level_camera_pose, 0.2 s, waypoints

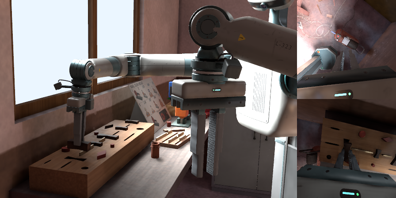R -243 378 1284, -5 100 2, 23 -1 97, 17. L 110 241 654, 0 100 0, -92 0 -38, 21. Base. Camera 528, 0 17 99, 100 -2 0
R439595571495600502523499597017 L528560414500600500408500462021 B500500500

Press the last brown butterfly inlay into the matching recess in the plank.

R436601569494600502530500595000 L528560414500600500407500462021
